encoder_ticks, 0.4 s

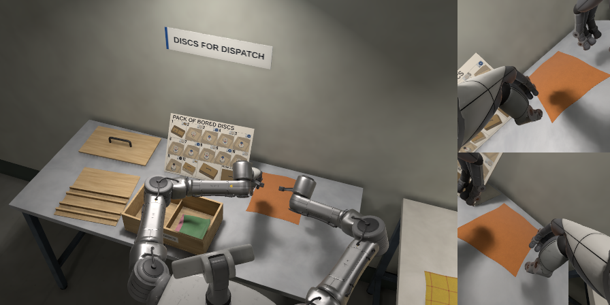R joints 88 44 -96 90 56 -53 79, 787 -108 144, 0 0 -100, 100 7 0, 34, tips 14 26 134, 25 76 136, 6 76 136, -12 76 131. L joints 76 41 -77 89 51 -63 66, 781 87 144, -1 0 -100, -99 14 1, 33, tips 15 -26 134, 25 -75 135, 7 -75 135, -11 -76 131. Torso joints 702. Base. Camera -464 -180 1539, 70 22 -68, 32 -95 2
3047,2546,951,3072,2683,1447,2943,34,14,26,134,25,76,136,6,76,136,-12,76,131,2916,2510,1171,3062,2631,1331,2803,33,15,-26,134,25,-75,135,7,-75,135,-11,-76,131,702,0,0,2048

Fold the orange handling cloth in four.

3047,2546,951,3072,2683,1448,2943,34,15,26,134,25,76,136,6,76,136,-12,76,131,2919,2488,1169,3039,2615,1312,2834,32,14,-26,134,24,-75,135,7,-75,135,-11,-76,131,702,0,0,2048
